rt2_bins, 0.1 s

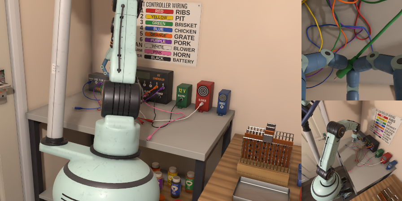R 424 318 158, -2 16 -99, -90 42 9, 7, tips 0 -15 132, 8 6 131, -8 6 131. Base. Camera -882 -491 529, 87 39 -30, 42 -90 4

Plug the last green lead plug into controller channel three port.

0 142 119 126 132 127 105 255 128 128 128 128 128 128 128 128 128 128 128 128
